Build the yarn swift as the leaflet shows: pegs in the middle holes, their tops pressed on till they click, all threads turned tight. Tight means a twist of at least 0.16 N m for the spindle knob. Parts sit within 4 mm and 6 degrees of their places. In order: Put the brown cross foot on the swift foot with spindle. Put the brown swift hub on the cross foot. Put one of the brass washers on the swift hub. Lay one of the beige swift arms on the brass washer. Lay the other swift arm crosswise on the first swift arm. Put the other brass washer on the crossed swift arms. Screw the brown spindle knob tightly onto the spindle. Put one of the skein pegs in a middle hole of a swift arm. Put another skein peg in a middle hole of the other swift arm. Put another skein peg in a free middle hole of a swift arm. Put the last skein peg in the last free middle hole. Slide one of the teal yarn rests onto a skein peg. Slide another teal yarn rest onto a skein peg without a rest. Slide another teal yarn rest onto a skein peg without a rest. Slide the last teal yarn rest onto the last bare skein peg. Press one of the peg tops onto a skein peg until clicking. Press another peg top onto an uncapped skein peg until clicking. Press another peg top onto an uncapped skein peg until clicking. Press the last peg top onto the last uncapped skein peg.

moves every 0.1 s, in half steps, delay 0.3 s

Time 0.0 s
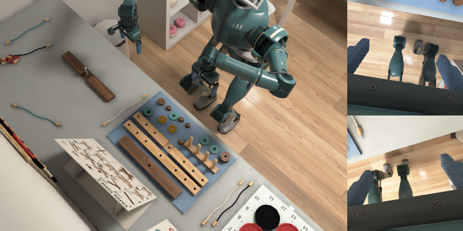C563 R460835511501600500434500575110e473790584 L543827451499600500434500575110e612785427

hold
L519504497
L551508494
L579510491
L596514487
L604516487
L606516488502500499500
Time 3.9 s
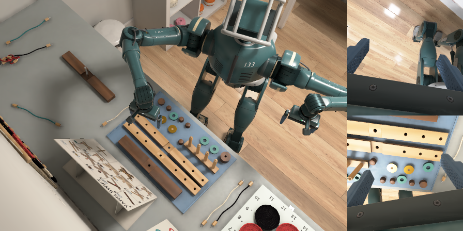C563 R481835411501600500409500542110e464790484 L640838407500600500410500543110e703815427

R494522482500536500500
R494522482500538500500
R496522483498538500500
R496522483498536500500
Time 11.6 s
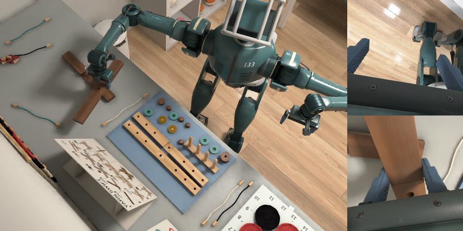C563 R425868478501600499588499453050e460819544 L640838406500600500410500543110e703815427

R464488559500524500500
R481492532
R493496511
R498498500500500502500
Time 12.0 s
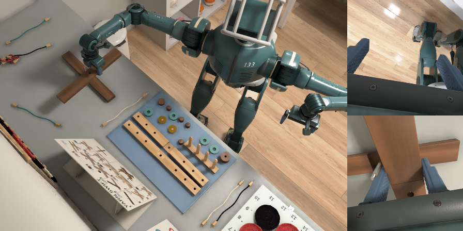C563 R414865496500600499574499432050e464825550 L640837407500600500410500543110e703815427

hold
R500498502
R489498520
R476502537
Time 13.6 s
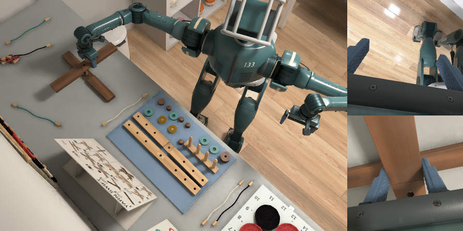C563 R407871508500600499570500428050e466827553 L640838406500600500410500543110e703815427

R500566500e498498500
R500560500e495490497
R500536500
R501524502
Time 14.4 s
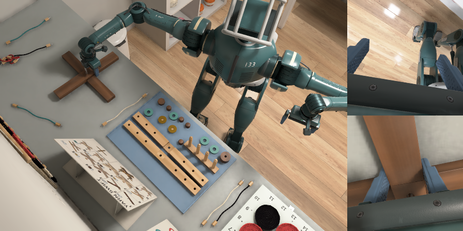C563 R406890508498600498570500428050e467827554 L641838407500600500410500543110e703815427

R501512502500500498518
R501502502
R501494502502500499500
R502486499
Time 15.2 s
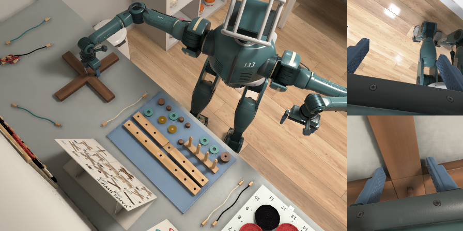C563 R407888508499600500570500428068e466827554 L640838406500600500410500543110e703815427

hold
R500494500
R505468497
R513440491
R533426477500490500500
R553426464500480498500
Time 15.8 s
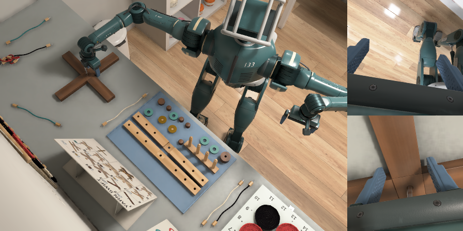C563 R407887508500600500570500428068e467827554 L640838406500600500410500543110e703815427

R568440453502472499500e503506503
R578454444502468499500e499504498
R585468441500468498500e497502495
R588476440500468498500e494494492
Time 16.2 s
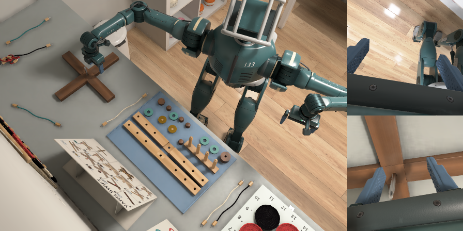C563 R415872502500600500577500436068e468827555 L640838406500600500410500543110e703815427

R588482438500466498500e489490485
R589488436500466498500
R589490436500468498500
R590492438501468496500
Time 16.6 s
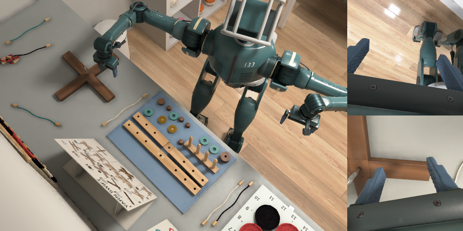C563 R436864488499600501591501459068e466827554 L640838407500600500410500543110e703815427

R591492434500466498500
R591492434500466498500
R590490436500466498500
R588490438500466498500
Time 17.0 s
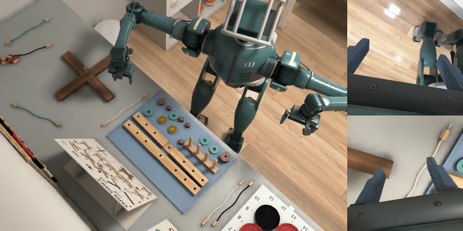C563 R452862476500600502598500479068e463823549 L640838406500600500410500543110e703815427

R588490438500468498500
R590492436502468499500e483442413
R588492438502468500500
R588488438500468500500
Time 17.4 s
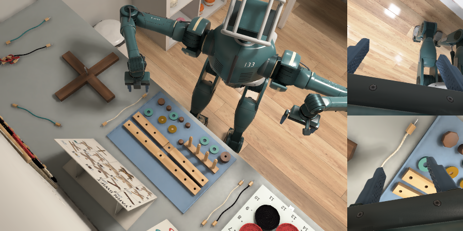C563 R472860462499600503600500505068e458814536 L640838407500600500410500543110e703815427

R590490436500466498500
R588492438500466498500
R589492436500468500500
R589490436500468500500e533462393
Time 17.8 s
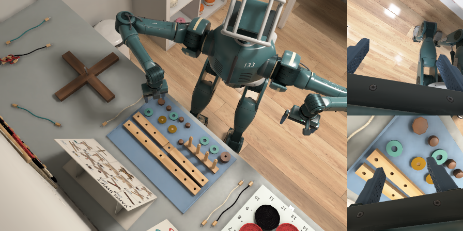C563 R493858447498600504595500532068e456800509 L640837406500600500410500543110e703816427

R588490438500466498500e543466395
R587490435500466500500e551474397
R589492436500468500500e556482403
R588492438500468500500e562486410
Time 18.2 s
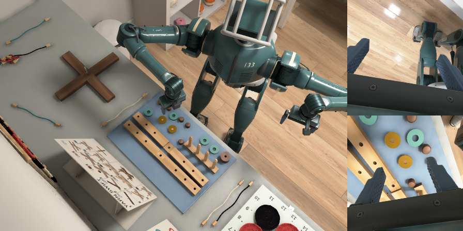C563 R510856435497600505586500552068e460794491 L640837406500600500410500543110e703815427

R586492437500468500500
R586494437500468500500
R586498437500468500500
R586504437500468500500
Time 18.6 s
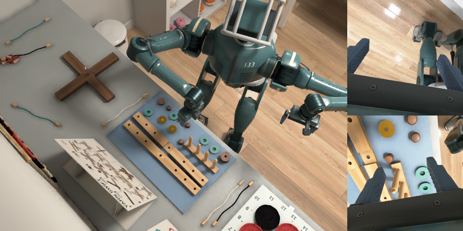C563 R529854421496600505570500571068e473789470 L640838406500600500410500543110e703815427

R586510437498466501500
R586514437498466501500
R582524438500468500500
R579538440500468500500
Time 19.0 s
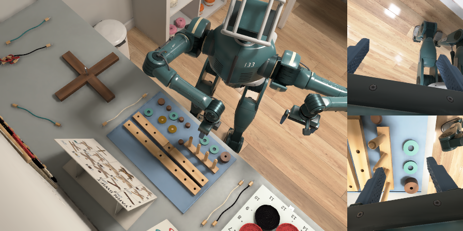C563 R548854408494600504551499586068e489790453 L640838406500600500410500543110e703815427

R567556447498468501500
R554572458498468501500
R532578473500472502500
R512572486498476501500
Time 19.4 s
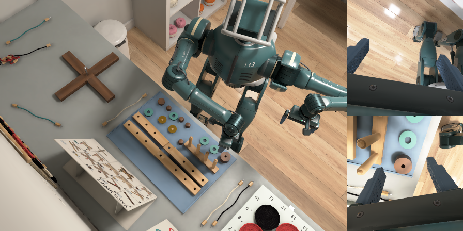C563 R566861395493600503528499596068e509796441 L640838406500600500410500543110e703815427

R500544494498486500500
hold
hold
R500500500
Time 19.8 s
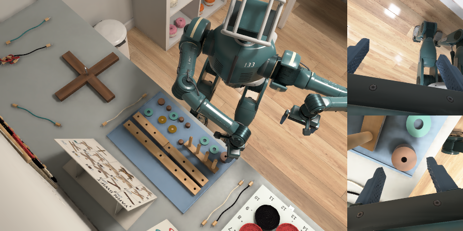C563 R572876390492600501509500600068e519806436 L640838406500600500410500543110e703815427

R500504500500500500496
R498520500
R497538497e505514497
R496548499
R496544499
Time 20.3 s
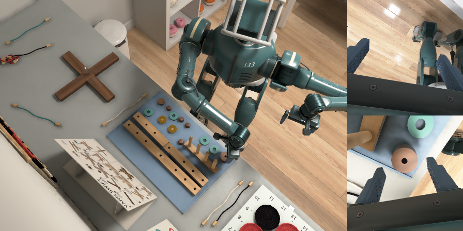C563 R572877390492600501508500600068e519807436 L640838406500600500410500543110e703815427

R498526500
R498508500
hold
hold
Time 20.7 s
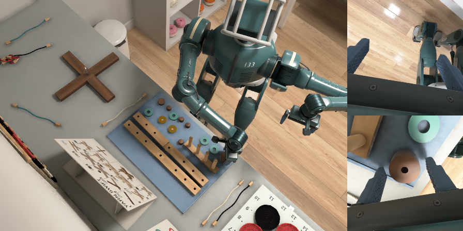C563 R571886390492600501508499600064e520811435 L640838406500600500410500543110e703815427

hold
hold
R500500500500500500473
hold
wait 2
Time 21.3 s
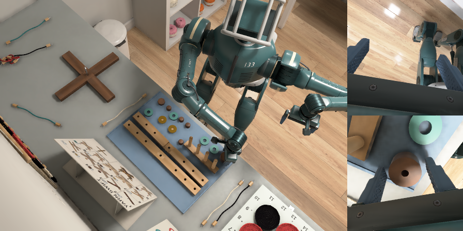C563 R571887390492600501508500600064e519812435 L640838406500600500410500543110e703815427

hold
hold
R499486504
R496464509
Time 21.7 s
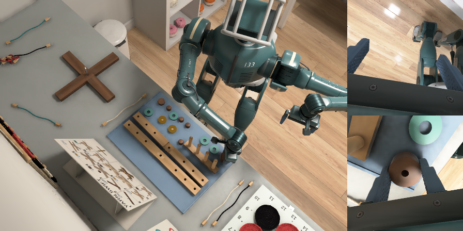C563 R571887390492600501508500600046e519812435 L640838406500600500410500543110e703815427

R488446522
R479438540
R471440557
R467446564
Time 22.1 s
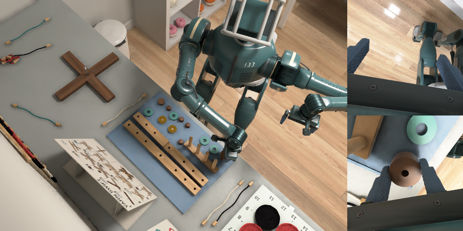C563 R570882391492600501508500600046e518810436 L640838406500600500410500543110e703815427

R468456562
R472466555
R480480538
R492490516
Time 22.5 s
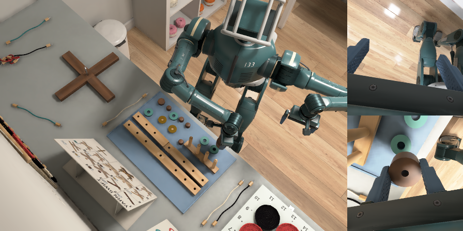C563 R564870404492600500508501600046e507800440 L640838406500600500410500543110e703815427

hold
hold
hold
hold
